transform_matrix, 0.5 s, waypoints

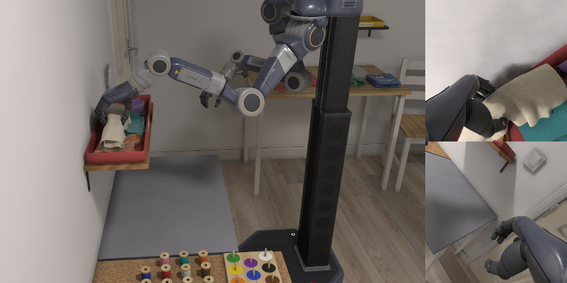R 345 -243 203, 19 8 -98, 89 41 20, 39, tips 15 20 124, 24 74 125, 6 74 125, -10 41 66, -22 39 59. L 699 340 393, 17 0 -99, -99 0 -17, 36, tips 16 -22 124, 21 -74 125, 4 -72 125, -12 -69 122, -27 -70 110. Base. Camera 515 1616 942, -8 -89 -44, -100 9 0
right matrix: -0.420 0.888 0.186 0.345 0.907 0.412 0.083 -0.243 -0.003 0.203 -0.979 0.203; gripper: 0.039; thumb: 0.015 0.020 0.124; index: 0.024 0.074 0.125; middle: 0.006 0.074 0.125; ring: -0.010 0.041 0.066; little: -0.022 0.039 0.059
left matrix: -0.002 -0.986 0.170 0.699 -1.000 0.003 0.002 0.340 -0.003 -0.169 -0.986 0.393; gripper: 0.036; thumb: 0.016 -0.022 0.124; index: 0.021 -0.074 0.125; middle: 0.004 -0.072 0.125; ring: -0.012 -0.069 0.122; little: -0.027 -0.070 0.110
base: 0.000 0.000 0.000

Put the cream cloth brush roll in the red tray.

right matrix: -0.420 0.888 0.186 0.345 0.907 0.412 0.083 -0.243 -0.003 0.204 -0.979 0.203; little: -0.021 0.039 0.059
left matrix: -0.002 -0.987 0.160 0.691 -1.000 0.003 0.002 0.339 -0.003 -0.160 -0.987 0.390; gripper: 0.020; thumb: 0.016 -0.034 0.122; index: 0.021 -0.066 0.125; middle: 0.004 -0.070 0.124; ring: -0.012 -0.068 0.122
